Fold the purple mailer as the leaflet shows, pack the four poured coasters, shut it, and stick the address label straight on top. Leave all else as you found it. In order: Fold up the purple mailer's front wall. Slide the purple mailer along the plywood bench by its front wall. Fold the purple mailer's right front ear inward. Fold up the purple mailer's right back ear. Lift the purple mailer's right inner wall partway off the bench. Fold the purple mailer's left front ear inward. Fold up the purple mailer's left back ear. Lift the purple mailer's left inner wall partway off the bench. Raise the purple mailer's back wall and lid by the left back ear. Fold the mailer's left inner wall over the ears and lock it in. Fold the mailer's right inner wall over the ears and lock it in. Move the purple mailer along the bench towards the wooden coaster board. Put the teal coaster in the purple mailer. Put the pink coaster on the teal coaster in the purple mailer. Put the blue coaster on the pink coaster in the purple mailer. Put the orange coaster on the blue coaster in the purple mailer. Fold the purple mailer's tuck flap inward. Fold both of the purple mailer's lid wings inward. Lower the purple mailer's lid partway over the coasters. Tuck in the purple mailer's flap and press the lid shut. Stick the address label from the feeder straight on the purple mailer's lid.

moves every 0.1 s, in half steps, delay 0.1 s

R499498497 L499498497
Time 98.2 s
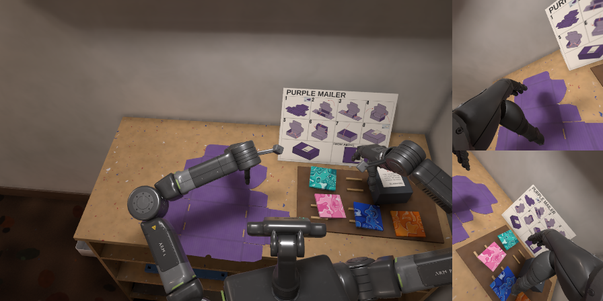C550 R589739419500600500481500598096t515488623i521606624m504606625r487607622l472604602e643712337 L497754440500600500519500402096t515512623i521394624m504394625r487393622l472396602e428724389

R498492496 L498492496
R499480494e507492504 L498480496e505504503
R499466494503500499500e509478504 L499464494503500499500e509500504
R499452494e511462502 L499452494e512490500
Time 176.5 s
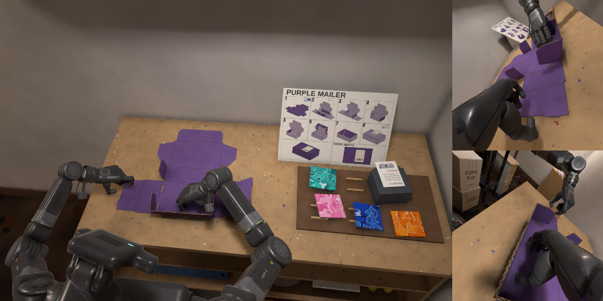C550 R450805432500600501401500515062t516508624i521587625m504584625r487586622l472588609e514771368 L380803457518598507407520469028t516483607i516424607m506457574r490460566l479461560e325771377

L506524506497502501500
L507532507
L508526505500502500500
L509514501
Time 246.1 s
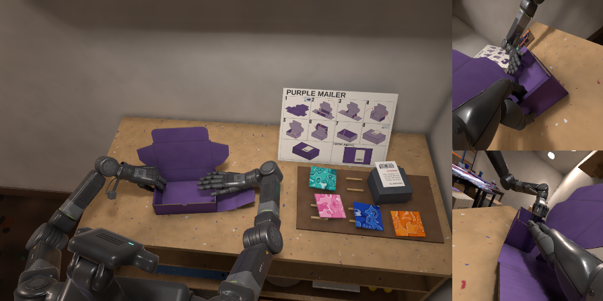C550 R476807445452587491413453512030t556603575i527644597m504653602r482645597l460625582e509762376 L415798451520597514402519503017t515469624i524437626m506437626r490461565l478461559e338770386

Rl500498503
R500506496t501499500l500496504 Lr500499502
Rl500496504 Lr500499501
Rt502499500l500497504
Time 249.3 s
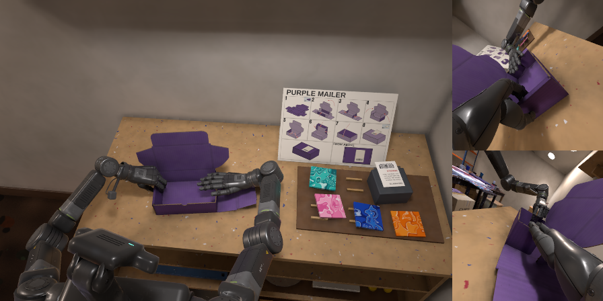C550 R476807444452587491413453511029t551604576i527644597m504653602r482645597l460624584e508762377 L415797451520597514402519503015t515467624i524437626m506438625r490460566l478461559e339770387

Rt500500501 Lt500501500
Rt500499500l499494507 Lt501491497i499506498m500505498r500500499l501500499
Rt500499500 Lt502481493i498511497m500510496r500500497l501500497
Rt500500499 Lt503475490i497513496m499513494
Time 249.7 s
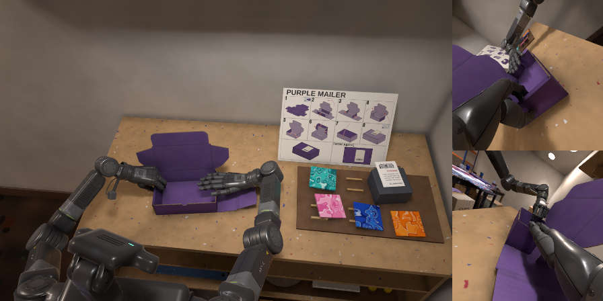C550 R476807444452587491413453511029t551605575i527644597m504653602r482645597l460624584e508762377 L415797451519597514402519503010t515464624i524439625m506439625r490460565l479461559e339770387

R499524490489500495500t502500500l498493507 Lm499510495r500500497l501500497
Rt504499500 Lm499509496r500500497
R501522491t501500500 Li499509497l500499498
Rt499500501 Lr500500497l500500498
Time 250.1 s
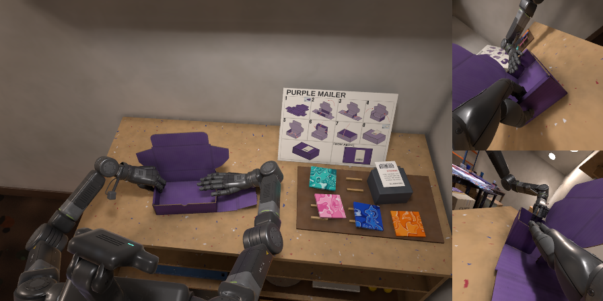C550 R476807444452587491413453511029t552605574i527644597m504653602r482645597l460622586e509762376 L414798451519597514402519503004t515461623i522442624m505442624r490460562l479461555e338770386

Rt499500501l498495506 Ll500500498
Rt499500501 L502500501r500499497l500499498
Rl498494506
Rl498492508 L501506503
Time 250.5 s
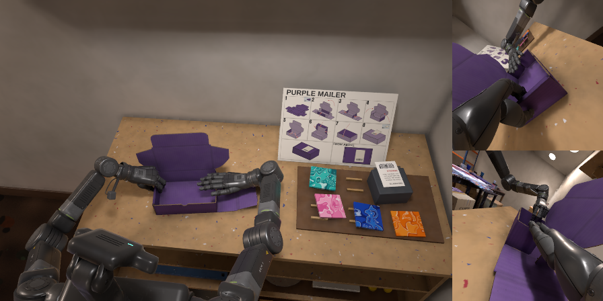C550 R476807444452587492413453510028t552605574i527644597m504653602r482645597l460624584e509762377 L414798451519597514402519503004t515461623i523442625m505442624r490459558l479460553e338770386

Rl498491509 L501510503t502479491r500499498l500499499
Rt502500500l497495505 L502514501
Rt504499500l497496503 L502518501
L501522503r499499499
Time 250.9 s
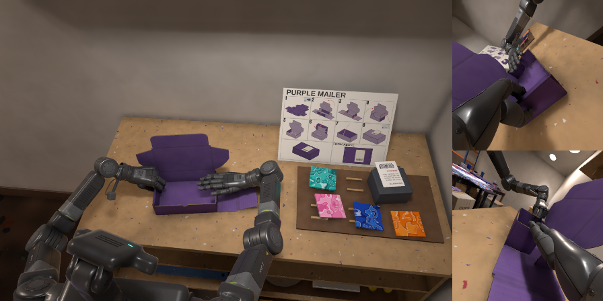C550 R476806444452587493413453510028t553605575i527644597m504653602r482645597l461621587e509762376 L414798451520597515402520503004t515461623i523442624m505442624r490458557l478458551e338770386

R501528491t502499500l497496503 L501526503
Rt502499500l497496502
Rl498496502
Rl498496502
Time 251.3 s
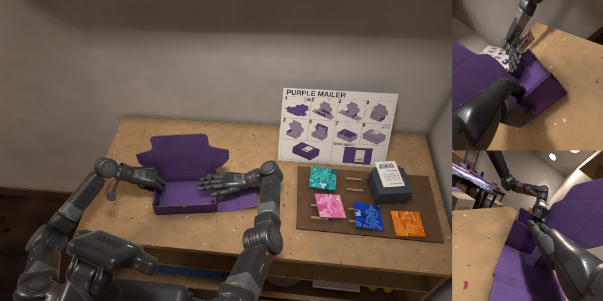C550 R476806444452587492413453510029t555604574i527644597m504653602r482645597l460622587e509762377 L414798451520597516402520503004t515461623i523442625m505442624r490457556l478458551e338771386

Rl498496502
Rl498496501
Rl498497500
Rl498496502
Rl499501498
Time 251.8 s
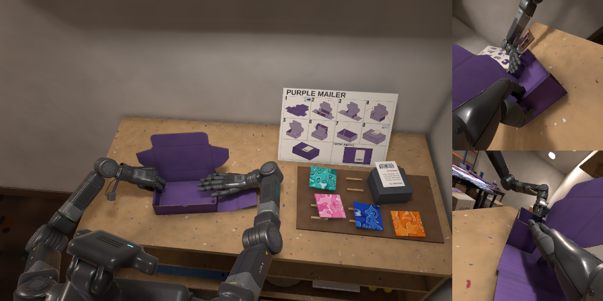C550 R476808443452587490412453512028t555605572i527644597m504653602r482645597l459621585e508762377 L414798451520597515402520503004t515461623i523442625m505442624r490457556l478458551e338771386

Rt501498503l499502498
Rl500499502
R499518497l500497504 Lt503482493i499508497m500508497l500500499
Rt502497504l500496505 Lt502484494m500507497
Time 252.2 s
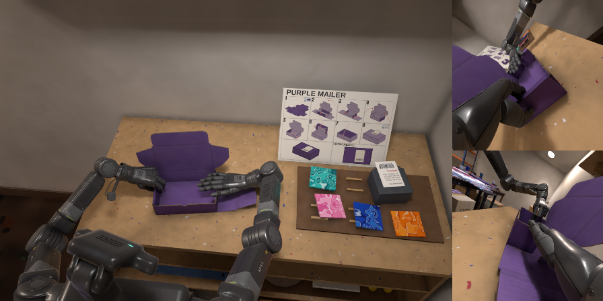C550 R476808443452587489412453512028t555605573i527644597m504653602r482645597l459624582e508761377 L414798451520597516402520503004t515461623i523442625m505442624r490457556l478458551e338771386

R500520500l500496505 Lt502485494i499507497
Rl500497505 Li499506498
Rl500497505 Lt502486495m500506498
R501522498l499496505
